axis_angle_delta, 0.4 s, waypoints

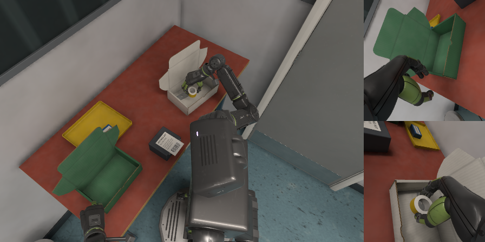R 140 -550 983, 1 1 -100, 98 21 1, 39, tips 15 18 124, 24 71 125, 7 73 125, -10 43 56, -22 41 51. L 430 133 1032, 36 -2 -93, -30 95 -14, 38, tips 15 -21 124, 24 -73 125, 6 -73 125, -10 -40 66, -22 -39 60. Base. Camera 124 225 1969, 4 -51 -86, -99 -13 3

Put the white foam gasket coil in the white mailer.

right position: 0.0 0.0 -6.5; rotation: -0.41 -0.53 0.74 0.3; gripper: 2.4; thumb: 0.0 0.9 -0.1; index: 0.0 -0.4 -0.1; middle: 0.0 -0.3 -0.1; ring: 0.0 0.0 0.0; little: 0.0 0.0 0.0
left position: 0.0 0.0 0.0; rotation: -0.60 0.80 -0.03 0.1; gripper: 3.8; thumb: 0.0 0.0 0.0; index: 0.0 0.1 0.0; middle: 0.0 -0.1 0.0; ring: 0.0 0.0 0.0; little: 0.0 0.0 0.0
base: 0.0 0.0 0.0
